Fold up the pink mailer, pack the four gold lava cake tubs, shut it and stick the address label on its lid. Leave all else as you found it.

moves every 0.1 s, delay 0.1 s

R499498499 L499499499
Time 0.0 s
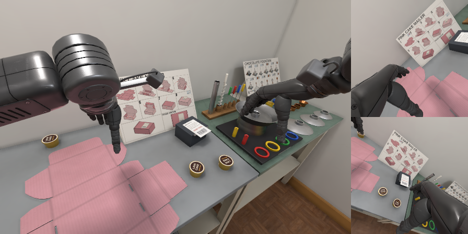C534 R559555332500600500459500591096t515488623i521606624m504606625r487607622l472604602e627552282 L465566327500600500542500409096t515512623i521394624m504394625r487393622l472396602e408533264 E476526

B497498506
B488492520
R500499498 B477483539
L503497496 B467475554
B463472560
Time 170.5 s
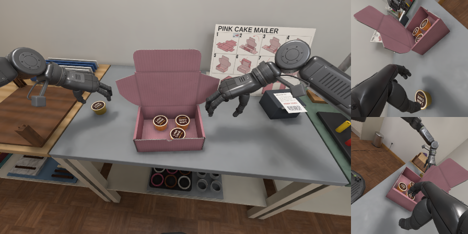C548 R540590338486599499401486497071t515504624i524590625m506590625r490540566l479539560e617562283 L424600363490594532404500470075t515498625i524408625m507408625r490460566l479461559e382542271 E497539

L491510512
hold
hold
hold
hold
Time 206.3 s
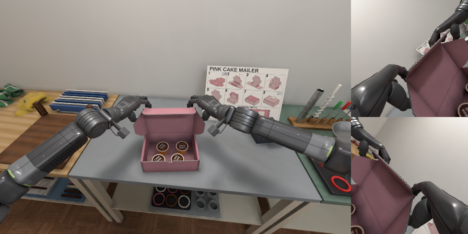C541 R520605377464581547451441564052t514512624i523580625m506580625r490540566l479539559e612576291 L467605374531581550456559432052t515487625i524420626m506420625r490460566l479461559e393593274 E497539

R490499495 L509499497
R490499496t503499500 L510499497t502498500
R491500496t504502500 L510499497t504497500
R493500497t506503500l501500500 Lt505496500
Rt507505500 Lt507494501
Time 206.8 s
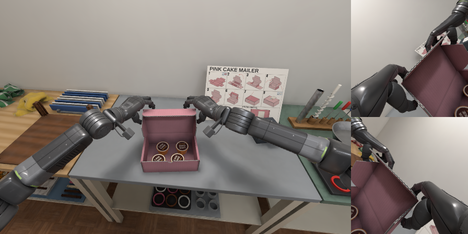C541 R517605375465581547450441564058t510507624i523580625m506580626r490540566l478539560e610577292 L471605374531581550456559432056t510491624i524420626m506420625r490460566l479461559e395595275 E497539

Rt508506501 Lt508493501
Rt509507501 Lt509492501
Rt510507501 Lt509492500
Rt510508501 Lt510492500
Rt510508500 Lt510492500
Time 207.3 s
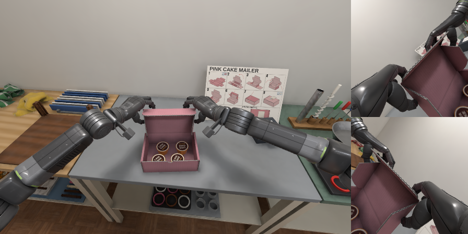C541 R516605375465581547450442564056t512509624i523580625m506580626r490540566l479539560e610577292 L471605374531581550456559432054t512489624i524420626m506420625r490460566l479461559e395595275 E497539

Rt510508500 Lt510492500
Rt510508500 L504499498t510492500
Rt510508500 Lt511491500
Rt510509500 Lt511491499
Rt510509500
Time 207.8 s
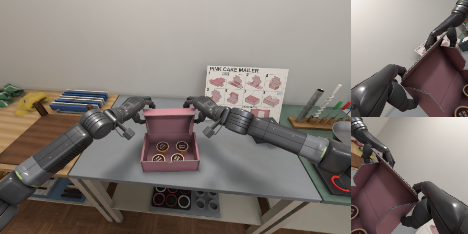C541 R517605375465581547450442564054t514511624i523580625m506580626r490540566l479539560e610577292 L471605374530581550456559432053t513488624i524420626m506420625r490460566l479461559e395595275 E497539

Rt510509499 Lt511491499
Rt510509499
Rt510509499
R496497498500500501500
Lt511492500
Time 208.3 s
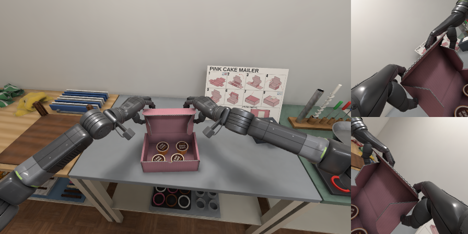C541 R517605375465581547450442564051t517514624i523580625m506580626r490540566l479539560e610577292 L471605374531581550456559432051t516486624i524420626m506420625r490460566l479461559e395595275 E497539

hold
Rt503505500 L502499499500500499500t505495500
Rt502505500 Lt503496500
Rt501504500 Lt502497500
Rt500503500 Lt501498500
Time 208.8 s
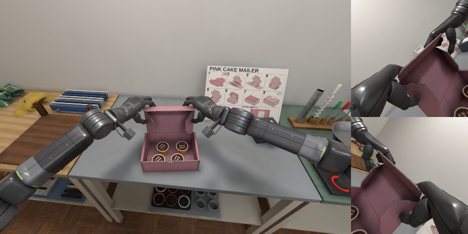C541 R516605375465581546450442564049t520516624i523580625m506580626r490540566l479539560e610577292 L472605373531581550456559432049t521483625i524419626m506420625r490460566l479461559e395596275 E497539

R499499497t499503500 L501500497t499499500
R499501495t498502500 L501501495t498499500
R500503490 L501503490t498500499
R500505485501500501500t499501500i501499501 L502505484501500499500t498500499
R500507480t499500500 L501508480t499501500i500501500
R500508478501500501500 L501509478501500499500t500501500
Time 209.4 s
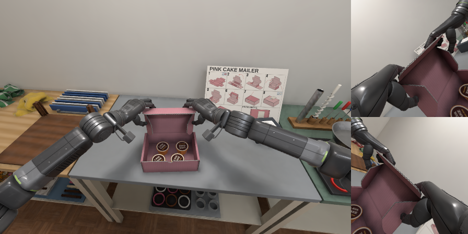C541 R516606372464581547451441564049t516516624i523581625m506580626r490540566l479539560e611580290 L472606370532580551457560432050t516484624i523419626m506420625r490460566l479461559e395597273 E497539

R501509477501500501500t500499500 L501510477501500499500
R501511478502500501500 L501511478502500499500t501500500
R501513479503500502500t501499500 L501513479503500498500t501500500
R501515481503500502500i500499500 L500514481503500498500
R501518482503500503500t502499500i500499499 L499518483504500498500
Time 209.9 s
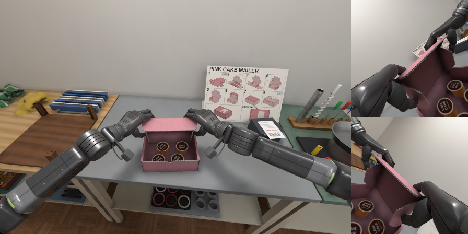C541 R516611362463579549452438562051t514514624i524581626m506580626r490540566l479539560e614587282 L473611360533578553458562434051t515486624i523419626m506420625r490460566l479461559e393604263 E497539

R501519484504500504500e500524478 L499519485505500497500
R501521486505500504500i499498499 L499521487505500496500
R501521488506500504500 L500520488505500496500t501500500i501502499
R501515492504500503500 L500515492504500497500
R501507497 Lt501501501
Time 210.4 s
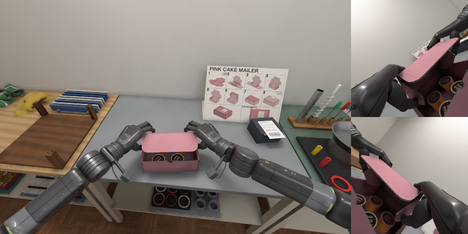C541 R517620355458572555456431557052t515513624i524581625m506580626r490540566l479539560e613600271 L472621353537572559461570439052t515486624i524419625m506420625r490460566l479461559e395612251 E497539

R501501500501500500500i500497500 Li500502500
hold
hold
Lt501499500
R501500500 L495496500500500501500t501502500i499498501m500497500
R503500500 L486489502498499501500t501503500i499497501
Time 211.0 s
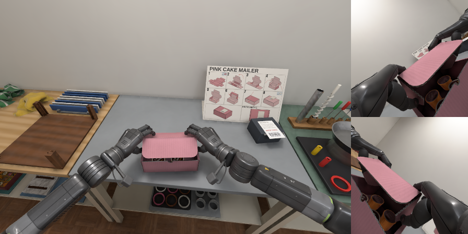C541 R517622354457571556457429556053t515513624i524581625m506580626r490540566l479539560e613603268 L473622352538570560462571441053t515488625i524420625m506420625r490460566l479461559e395614249 E497539

R505500500 L482480504496499503500
R506500500i500496501 L484473505492499505500
R506500500 L490469505488499507500
R506499500t500501500i500495500 L494464505485498509500t499500499
R505499500 L497462505484497510500
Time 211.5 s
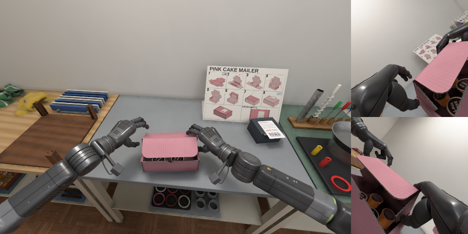C541 R520622354457571556457429556053t516513624i524582626m506580626r490540566l479539560e614602267 L466613354533578553459562433059t516491625i523417626m506417625r490460566l479461559e387602256 E497539

L499462504483497511500
R501500499 L511468499484496510500
L532478491487493507500t500499500e528487544
L547491484492491504500
Ri499495499 L550498480497492502500
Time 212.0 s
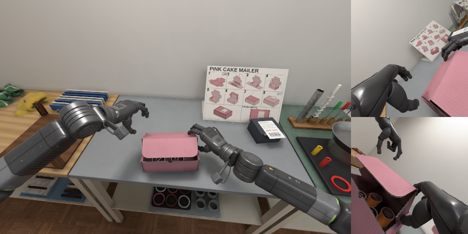C541 R521622354457571556457429556052t515513624i524581626m506580626r490540566l479539560e615602267 L469598353516594531457535417058t515490624i523417626m506417625r490460566l479461559e391589275 E497539

Rt500502500 L546506477503494499500
L541514476509497497500
L537520474513499495500
L536522473514500494500
L527517479512500494500
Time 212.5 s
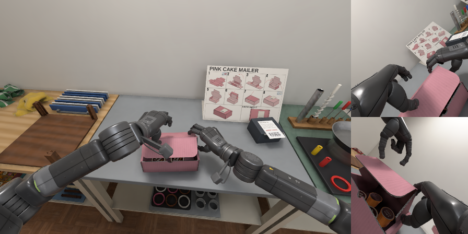C541 R521622354457571556457429556051t515514624i523580625m506580626r490540566l479539560e614602267 L492602343515591539465542416058t515490624i523417626m506417625r490460566l479461559e406600281 E497539

Rt500500499 L514508489
hold
L499499500
Ri500496500
Rt500500501
Ri501496500
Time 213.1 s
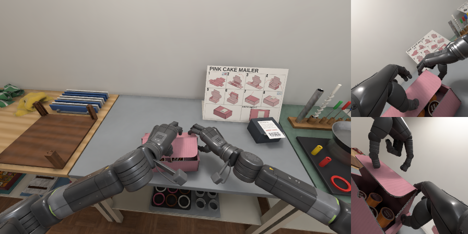C541 R521622354457571556457429556051t515513624i524580625m506580626r490540566l479539560e614602267 L500607338520585548467552421058t515490624i523417626m506417625r490460566l479461559e410608277 E497539

Rt500500501
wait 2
L498505503t500499500i500499499
Ri499497500 L498510507500501500500t500494500i500501499m500502500r500500499
L499513508502501499500t500497500r500499500
L499513508503500499500t500497500m500501500
L499512508502500499500t500492500i500504501m500503500r500500499l500500499e498502496
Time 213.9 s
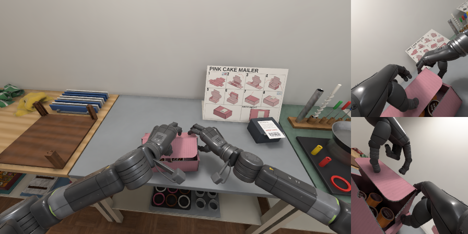C541 R521622354457571556457429556051t515513625i524580625m506580626r490540566l479539560e614602267 L499610341520585549467553422054t515487624i523417625m506418625r490460566l479461559e410608275 E497539

L499511510499500500500t501487499i500507500m500506499r500500497l501500497
Ri500498500 L500511512494500503500
L501510513490500504500t500504500i500499500m500499500r500500501l500500501
L501507509492500503500t499508500l500500502
Ri500500501 Lt499509500i500497500
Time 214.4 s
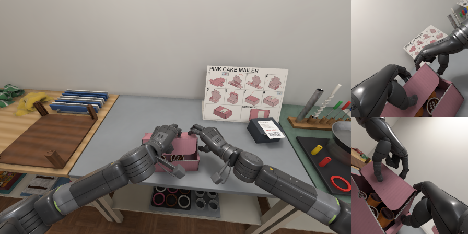C541 R521622354457571556457429556051t515513625i523578625m506580626r490540566l479539560e615602267 L499616346518588544466547419043t516480624i523422625m506423624r490460563l479461557e411607278 E497539

Ri500501500 Lt499506500r500500501
Lt499503500
Ri500502500 Lr500500501
Ri500502500 Lt498499500i500501500r500500501
Ri500501500
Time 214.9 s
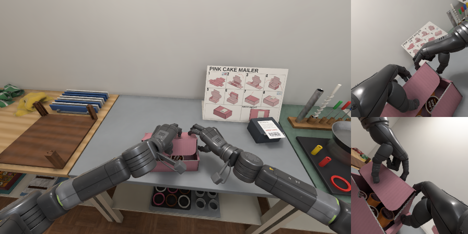C541 R521622354457571556457429556052t515513625i524580626m506580626r490540566l479539560e614602267 L499617346517590541466544417056t516491624i523419625m506420625r490460565l479461559e411606279 E497539

R502498500 Lt498497500
R507495501
R515491502 L499504499502500500500t499493500i500503500m500502500r500500499
R522486502 L499510496505500498500t500491500i500504500m500503500r500500498l500499498
R529482501 L498517494507501497500r500500497l501500497
R535478499 L498519493508501496500t500492500i500504500m500503500r500500497
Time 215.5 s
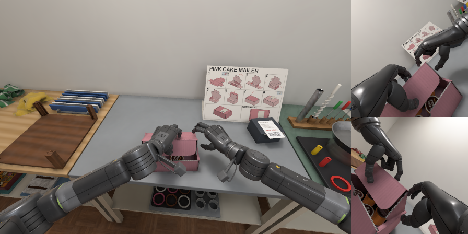C541 R526619355457571556457429556052t515513625i524580626m506580626r490540566l479539560e618598266 L499618346518588543466547418053t515489624i523420625m506421625r490460565l479461559e411608277 E497539

R533479499 L498517494507500497500t500493500i500504500r500500497l501500498
R518488499 L499510496t499495500r500500497l500500498
R505495500 Lt499498500i500503500m501500500r500499498l500499498
R499499500
Lt499499500i500502500m500499500r500499500l500499500
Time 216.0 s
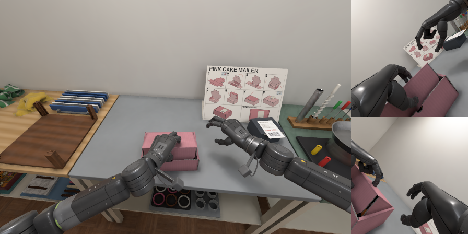C541 R538612355457571556457429556052t515513625i524580626m506580626r490540566l479539560e626588262 L499624344521583551468555423048t516485625i524421625m506423625r490460560l479461555e409613269 E497539

Lt499500500r500500501l500500501
Lr500500502l500500502
Lr500500502
R498500501 Li499501500r500500502l501501502
Lr500500502
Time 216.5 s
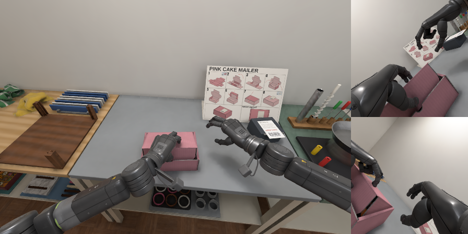C541 R538612355457571556457429556052t515513625i524580626m506580626r490540566l479539560e626588262 L499624344521583551468555423050t516486625i524421625m506422625r490459562l478460556e409613269 E497539

Lt499500500
Lm500499500l500500501
Lr500500501
Li500501500
L497503498495500502500
L495506495489500505500e497488513
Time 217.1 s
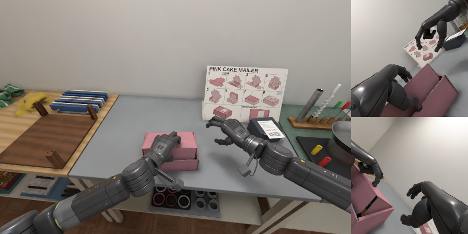C541 R538612355457571556457429556052t515513625i524580626m506580626r490540566l479539560e626588262 L499624344521584550468555423051t516487625i523420625m506421625r490459564l479461558e409613269 E497539

L495508493487501506500
L496510491487501506500t499499500i500503500m500501500
L497512490490500504500i500501500m500499500r500500502l500500502
L498512490492500503500
L499511492495500502500
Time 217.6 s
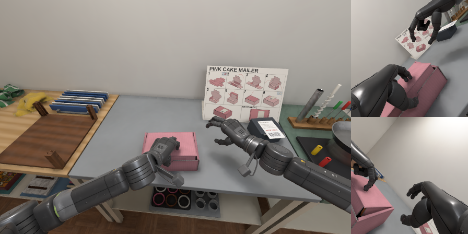C541 R538612355457571556457429556052t515513625i524580626m506580626r490540566l479539560e626588262 L497629339514593533464536414052t515486625i524419626m506419625r490459565l479461559e409609274 E497539

L500510494497500502500
L500509496i500501500
L499508498499500500500t500501500m500502501
L499505499m500503501
Lm500504500
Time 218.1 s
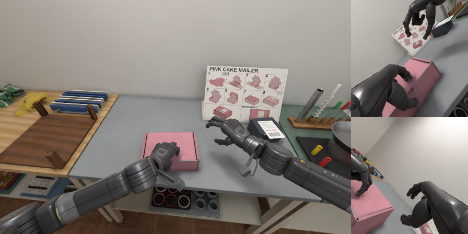C541 R538612355457571556457429556052t515513625i524580626m506580626r490540566l479539560e626588262 L497634337512595529463532413053t515486625i524420626m506418625r490459566l479461560e409611273 E497539

hold
L499502500
Lm501505500
R509500500500502500500t500505500i500495500m500495500 L499497499m501505500
R529502500502506501500t501509499m500495499r500500499l500500499 L499487499
R546505500503509501500t500501500i500499500m500498500r501500500l500499500 L499477500499501500500m500505499
R553506500503511501500t500505499i500497499m500497499l500499500 L497472503500503501500m500499500
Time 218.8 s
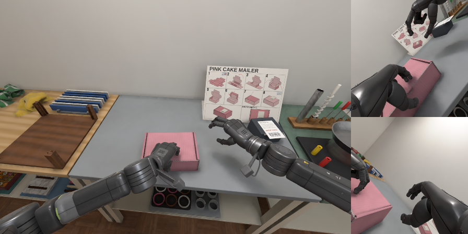C541 R543613355458570558459429557044t515517625i524577626m506577625r490540566l479539560e627589258 L497632337512595529463531413051t515487625i524420626m507422626r490459566l479461560e410610273 E497539

R554505501503511501500t500499500i500499500m500499500l500500501 L493477506499506502500
R553505502504511501500r499500500 L488484512497509504500m500497500
R553505502504511501500r499500500 L484490516495513505500
R553505502503511501500 L482493520495516506500
R553504502503511501500 L481495521495517506500e482467513
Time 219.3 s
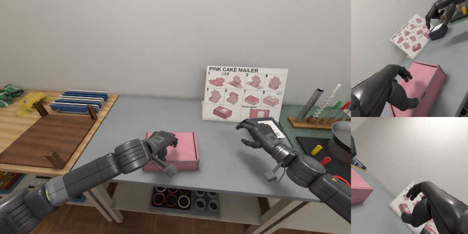C541 R570616357469566569471425559041t515519624i524575626m506575625r490540566l478539560e627596241 L493623341510597524451526417052t515487625i524420626m507420625r490459566l479461560e405601279 E497539

R552504502504511501500 L480496521494517506500
R553505502504511501500 L480496521494517506500
R552505502503511501500 L480496521494517506500
R551505502503511501500 L481496521494518506500
R548507502503510501500e486517496 L480496521494518506500
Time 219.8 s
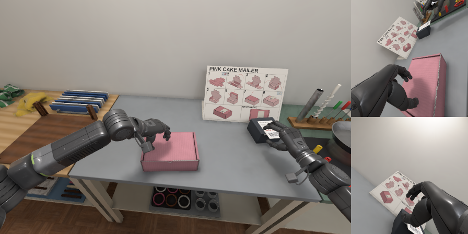C541 R598618358481561577484421559041t515519624i524575626m506575625r490540566l478539560e622602231 L483621351505599512426512433052t515487625i524420626m507420625r490459566l479461560e399586286 E497539

R540511503503509501500e485519501 L481496520495518506500
R529516506502507501500e484518506 L481496520495518506500
R516522507501504500500e484517510 L481496520495518506500
R506527509 L481495521495518506500
R500526508 L484496517495515505500
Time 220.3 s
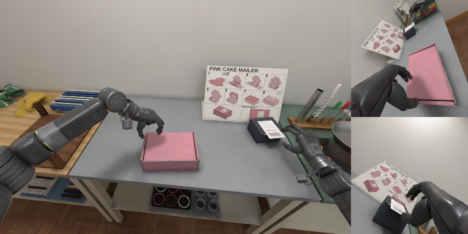C541 R616625361490558581493418557041t515519624i524575626m506575625r490540566l478539560e615610232 L473619361497600502409498458052t515487625i524420626m507420625r490459566l479461560e404578293 E497539

R498513504 L491497509
hold
L498499498501500501500
L499499498
hold
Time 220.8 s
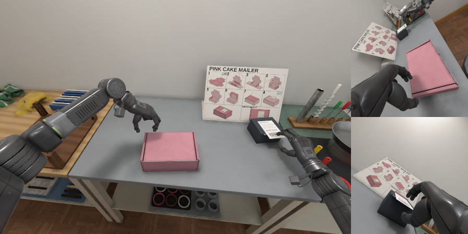C541 R617632363490558581493418557041t515519624i524575626m506575625r490540566l478539560e611614235 L469619366492600498405492471052t515487625i524420626m507420625r490459566l479461560e409575297 E497539

hold
hold
hold
R500497499
hold
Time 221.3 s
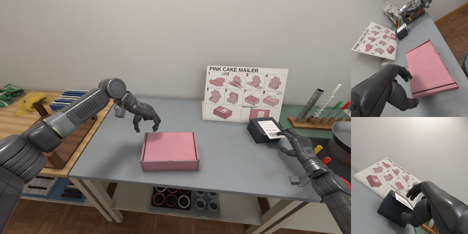C541 R617632363490558581493418557041t515519624i524575626m506575625r490540566l478539560e611614235 L469619366491600498405491471052t515487625i524420626m507420625r490459566l479461560e409575297 E497539

hold
hold
R498499504t500505500i500494500m500496500
R498499508
R498500511i500494500m500496500
R498500511501501500500t500504500i500494500m500496500
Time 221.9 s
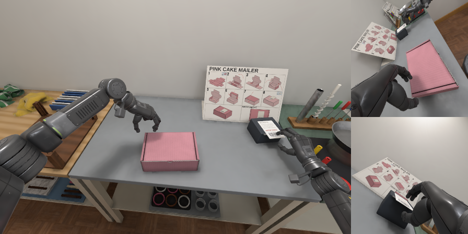C541 R616632365490558581493418557035t515522624i524571626m506572625r490540566l478539560e611614237 L469619366491600498405491471052t515487625i524420626m507420625r490459566l479461560e409575297 E497539

R497500511t500503500i500494500m500496500
R497499511t500503500i500494500m500496500
Rt500504500i500494500m500496500
Rt500504500i500494500m500496500 L499499499
Rt500504500i500494499m500496500
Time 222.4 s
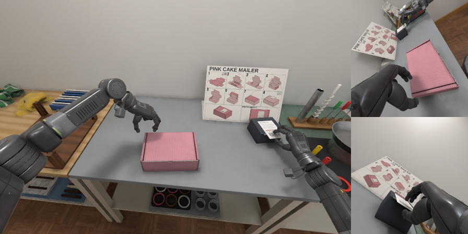C541 R616633370491557582494418557023t515526624i524562626m506567625r490540566l478539560e610615242 L469619366491600498405491471052t515487625i524420626m507420625r490459566l479461560e409575297 E497539

R499498499t500504500i500494499m500496500
Rt500504500i500494500m500496500
Rt500504500m500496500
Rt499504500i500496500m500496500
Rt499504500i500496500m500495500
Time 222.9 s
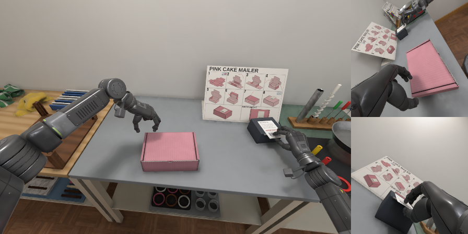C541 R616633370491557582494418557010t516532624i524554626m506560625r490540566l478539560e610615242 L469619366491600498405491471052t515487625i524420626m507420625r490459566l479461560e409575297 E497539

Rt500504500m500495500
Rt500505500i500499500m500495500
Rt500506500m500495500
Rt500502499i499497499m501500500
Rt501509497i499494498m500499499r500500499l501500499
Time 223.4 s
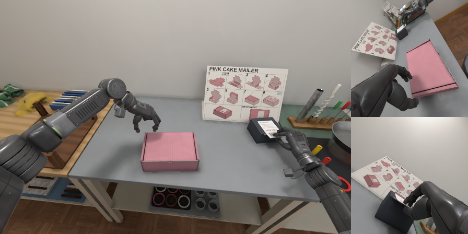C541 R616633370491557582494418557002t515535625i524551626m506553625r490540566l478539560e610615242 L469619366491600498405491471052t515487625i524420626m507420625r490459566l479461560e409575297 E497539

Rt501515495i498491497m500496497r500500497l501500497
Rt502519493i497490496m499494496
Rr500500497l501500497
Rt502516494i496489496r500500497l501500497
Rt502514495i497488495
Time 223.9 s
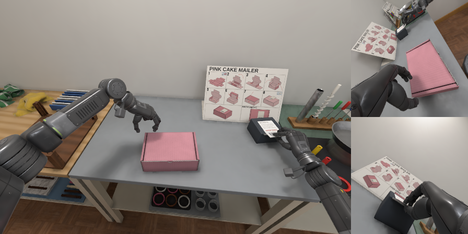C541 R616632370491557582494418556000t515539624i524551626m506552623r490540563l479539557e610615243 L469619366491600498405491471052t515487625i524420626m507420625r490459566l479461560e409575297 E497539

Rr500500497l500500498
Rr500501497l500500498
R499498499l500500498
R498493499
R498487500m500496499r500501498l500501498
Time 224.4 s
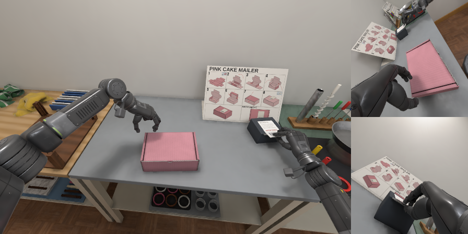C541 R616632370491557582494418556000t516539624i525551626m506551623r490540559l479539554e610615242 L469619366491600498405491471052t515487625i524420626m507420625r490459566l479461560e409575297 E497539

R499481500
R499475499
R499470498r500501499l500501499
R499465496
R498461495
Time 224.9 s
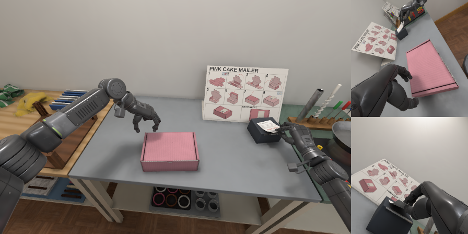C541 R616623370491557582494418557000t515539624i525548625m506552624r490541557l478540552e615610241 L469619366491600498405491471052t515487625i524420626m507420625r490459566l479461560e409575297 E497539

R492462493i496492497m499495497r499501499l500501499
R482466491
R470475491
R458485492500501500500
R449493493
